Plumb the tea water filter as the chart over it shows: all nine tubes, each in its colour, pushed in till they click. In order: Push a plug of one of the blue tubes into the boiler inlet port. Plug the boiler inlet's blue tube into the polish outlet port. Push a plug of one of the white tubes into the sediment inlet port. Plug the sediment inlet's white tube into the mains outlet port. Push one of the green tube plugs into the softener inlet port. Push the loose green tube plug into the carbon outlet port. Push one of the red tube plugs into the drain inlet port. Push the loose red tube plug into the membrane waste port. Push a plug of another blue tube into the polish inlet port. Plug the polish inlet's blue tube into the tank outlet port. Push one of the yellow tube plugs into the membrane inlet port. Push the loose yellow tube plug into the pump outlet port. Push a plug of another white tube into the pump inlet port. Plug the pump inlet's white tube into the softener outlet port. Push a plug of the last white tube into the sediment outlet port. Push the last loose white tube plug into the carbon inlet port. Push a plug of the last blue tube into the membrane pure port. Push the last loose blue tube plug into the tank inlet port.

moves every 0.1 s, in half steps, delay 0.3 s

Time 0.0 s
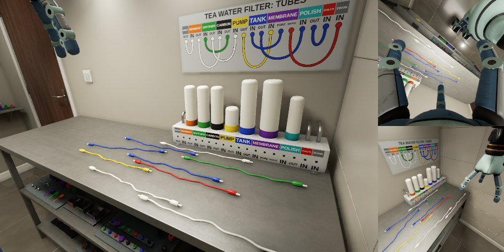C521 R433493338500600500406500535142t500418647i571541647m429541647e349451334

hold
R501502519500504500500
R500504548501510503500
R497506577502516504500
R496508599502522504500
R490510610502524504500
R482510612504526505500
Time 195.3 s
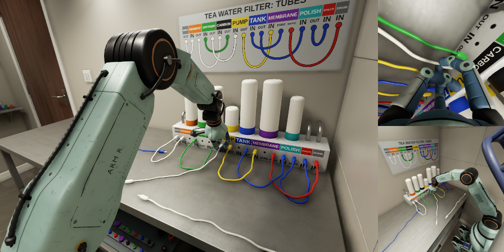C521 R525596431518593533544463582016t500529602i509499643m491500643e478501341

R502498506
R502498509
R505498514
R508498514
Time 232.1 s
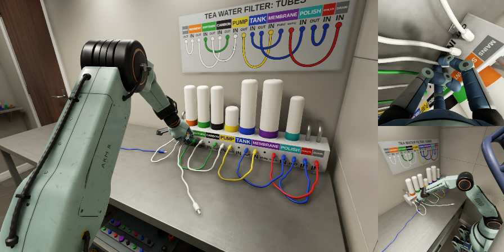C521 R489595457529581552539441571016t500529602i509497642m491496642e462503349

Ri499502498m499503500
Ri510506499m490506500
R497498500m490506499
Ri510506499m490506499
Ri508508503m491508503
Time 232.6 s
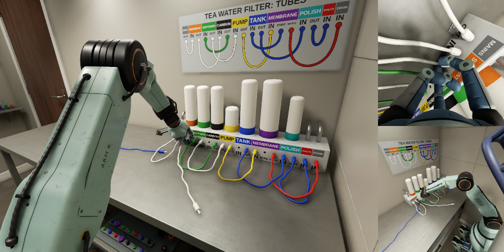C521 R489595457529581552539441571017t500529602i510497642m490497642e462503349

Ri503507505m497507505
Ri499506505m501506505
Ri497503504
Ri497502503
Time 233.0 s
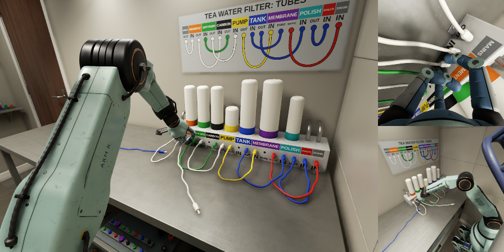C521 R489595457529581552539441571032t500529602i520506642m479506643e462503348

Ri499501501
Rm501500500
Ri500500499
hold
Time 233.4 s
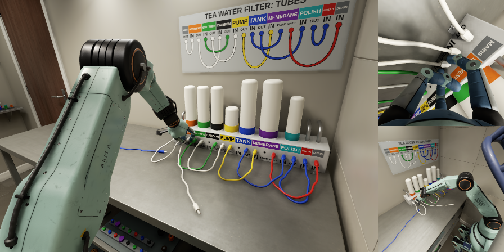C521 R489595457529581552539441571032t500529602i518511648m481510646e462503348

R501496494
R502480476498506501500
R500464453498516501500
R499464424497536502500
R500476403495556504500
R502488394495570506500
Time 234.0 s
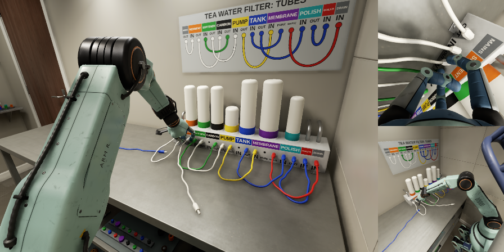C521 R489594454529581551540441570032t500529602i518511647m481510646e462501347

R502496394495576506500
R502500392493578508500
R503500393496576508500
R507500391496578508500
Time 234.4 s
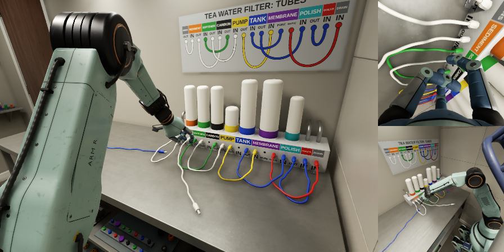C521 R489588435543583536565444552032t500529602i518511647m481510646e459493337

R507500391496578508500
R509500394499578508500
R511500393499578508500
R512500392502578509500
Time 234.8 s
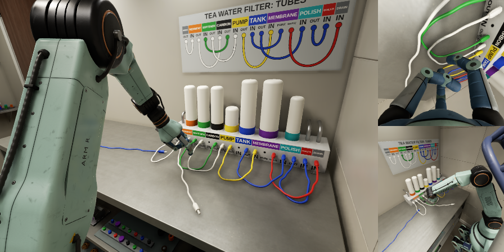C521 R491588410550586507586449509032t500529602i518511647m482510646e458489332

R512500392503576508500
R512504392502570506500
R511510397502562506500
R509518414501544504500
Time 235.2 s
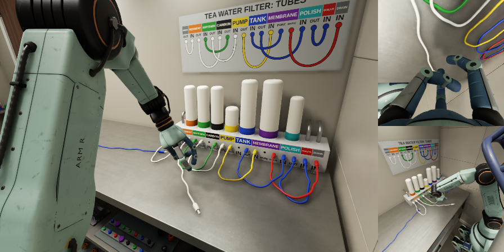C521 R493588386540589481579455459032t500529602i518511647m482510646e460486325

R505522436500524503500
R502516466
R500506490500502500500
R499502498
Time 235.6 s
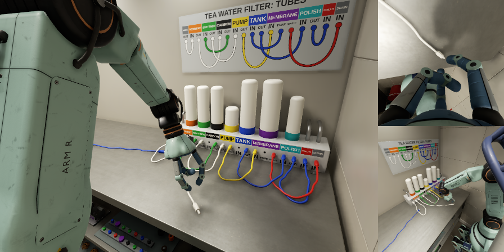C521 R495590364525591468556459428032t500529602i518511647m482510646e461482316

hold
hold
hold
R501518514500506500500
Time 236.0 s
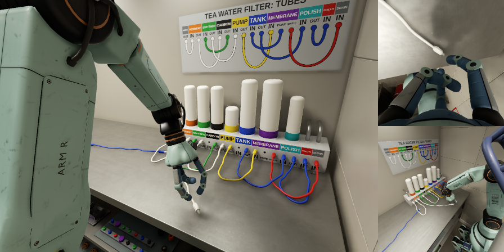C521 R495592360524591467553460425032t500529602i518511647m482510646e461482314

R501538524500512500500
R501546524498510501500
R501542514500506500500
R499532506
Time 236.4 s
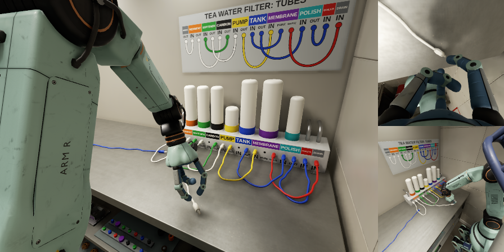C521 R495595362523591466551460424032t500529602i518511647m482510646e461483316

R500522500
R500512500
hold
hold
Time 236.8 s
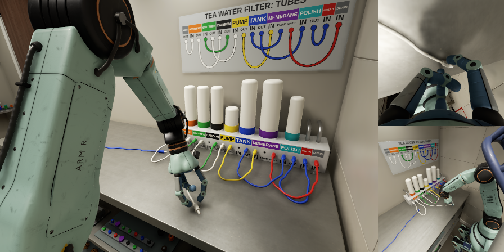C521 R495603364521591465548459422032t500529602i518511647m482510646e464487324

R500500500
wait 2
Ri492495500m508496500
Ri483490492m517490493
Ri482489491m518490492
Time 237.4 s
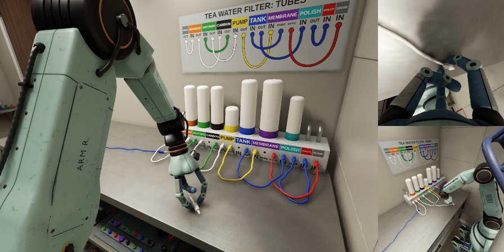C521 R495604364521591465548459422032t500529602i518511647m482510646e464487325

Ri484491490m517491490
Ri481491487m520493487
Ri480494486m521495486
Ri481496487m520497487
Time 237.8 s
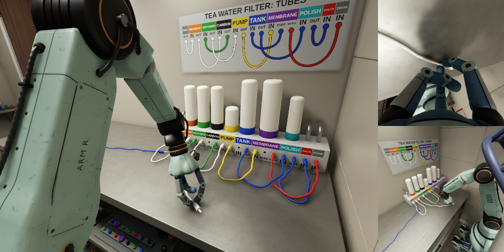C521 R495604364521591465548459422017t500529602i509503644m490503644e464487325

Ri481498488m519498488
Ri481498489
Ri482498489m519499489
hold
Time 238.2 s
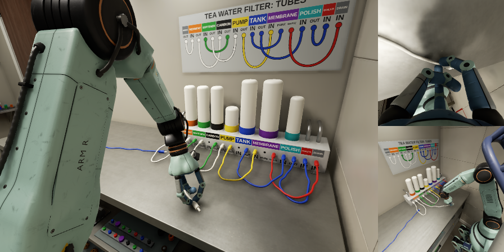C521 R495604364521591465548459422015t500529602i509499642m492499642e464487325

hold
R500496500
R500490500
R502476509500498500500
R503460520500494500500
R503450538500480500500
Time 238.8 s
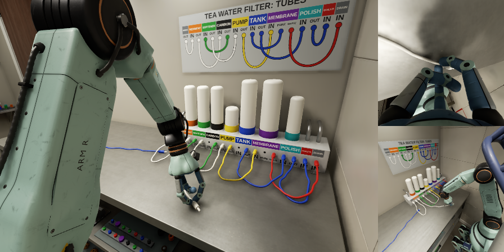C521 R495604364521591465548459422015t500529602i509499642m492499642e464487325

R504448552500466500500
R504462559500452500500
R502476563500442500500
R503490562500438500500
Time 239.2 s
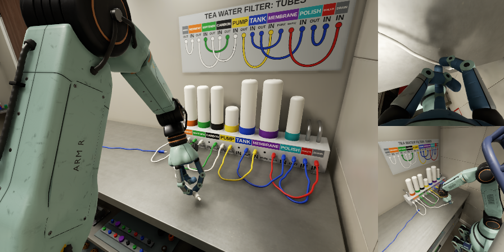C521 R495596369524591467553460426015t500529602i509499642m492499642e463486323

R503496558500438500500
R503500555501438502500
R505500554501438502500
R508500554500438500500
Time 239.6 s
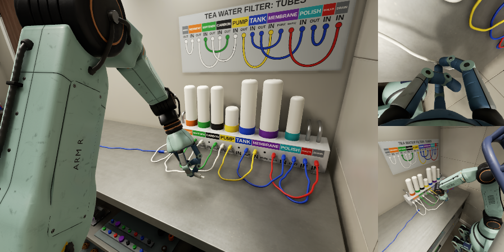C521 R496590383535591479579459453015t500529602i509499642m492499642e461486324

R506500555500438500500
R506500555501438502500
R509500556503436500500
R510500554503438500500
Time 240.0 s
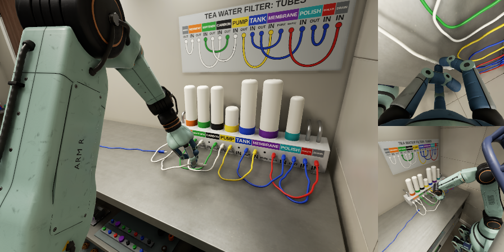C521 R497590395540592497591460494015t500529602i509499642m492499642e461486325

R510500554501438502500
R512500556500438500500
R514500559500438500500
R519504566500438500500
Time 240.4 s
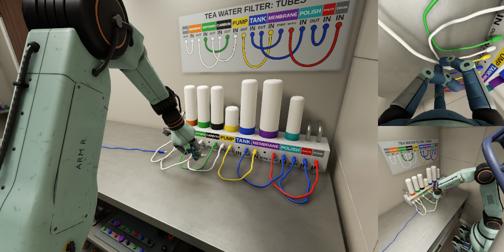C521 R499590408536592516584460536015t500529602i509499642m492499642e462487326

R522506573500440500500
R527512574500450500500
R528516569500466500500
R524514552502480499500
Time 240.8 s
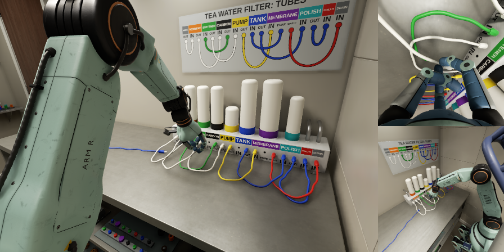C521 R502590422525592530559461570015t500529602i509499642m492499642e465490330

R518512534
R510506517
R505502506
R501500502
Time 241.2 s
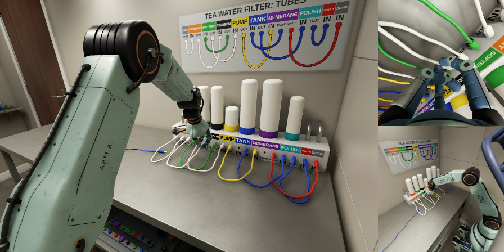C521 R507593436516592535538461584015t500529602i509499642m492499642e471498340

hold
hold
R504502505497500502500
R506506508494500505500
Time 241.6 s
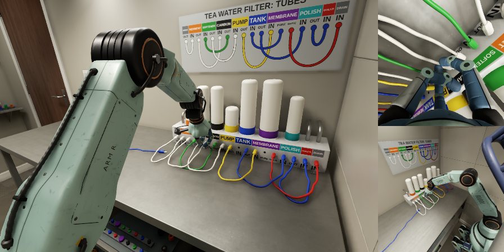C521 R508594439516592536537461584015t500529602i509499642m492499642e472500342

R507508510
R508506507
R507502502
R506502501
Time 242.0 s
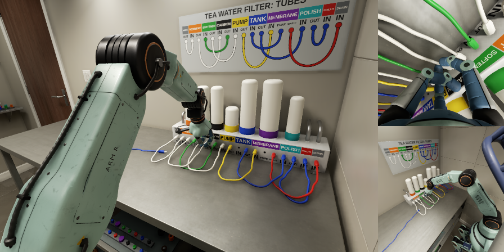C521 R509595440514593533538464585015t500529602i509499642m492499642e473501344

R504504502
R502504503
R502500506
R503498508
